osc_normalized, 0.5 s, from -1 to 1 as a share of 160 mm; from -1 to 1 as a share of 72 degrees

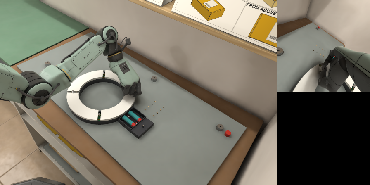R 656 -85 809, 1 0 -100, -12 -99 0, 9, tips 22 36 128, 24 74 130, 8 54 76, -14 51 68. Base. Camera 168 -549 1510, 53 45 -72, 68 -73 5

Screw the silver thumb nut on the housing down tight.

[0.001, 0.005, 0.000, 0.001, 0.003, -0.114, 1.00, 0.000, 0.000, 0.000, 0.000, 0.000, 0.000, 0.000, 0.000, 0.000, 0.000, 0.000, 0.000, 0.000, 0.000, 0.000]
